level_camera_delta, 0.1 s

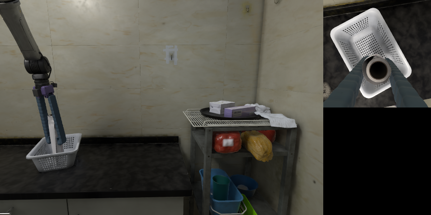R -599 342 945, 4 99 13, 96 0 -27, 48. Camera 489, 0 17 99, 100 1 0

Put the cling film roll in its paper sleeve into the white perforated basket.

R501500499506500498499
